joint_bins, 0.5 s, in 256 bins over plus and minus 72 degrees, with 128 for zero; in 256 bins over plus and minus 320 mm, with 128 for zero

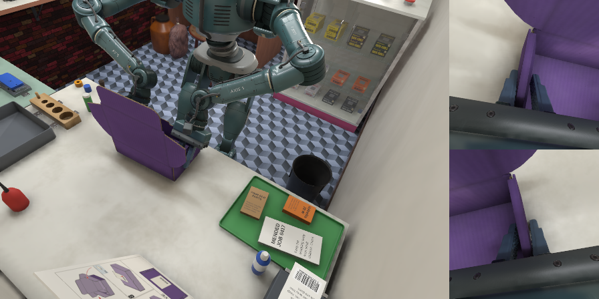R joints 81 20 -108 94 46 -70 91, 534 -62 823, 52 -6 -85, -5 -100 4, 20. L joints 88 38 -115 103 46 -54 84, 540 155 834, 54 -4 -84, -4 -100 3, 21. Torso joints 382. Base. Camera 977 467 1495, -62 -25 -74, -45 89 8

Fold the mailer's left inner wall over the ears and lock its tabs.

128 128 128 128 128 128 128 46 127 133 129 128 131 139 122 19 128 128 128 128
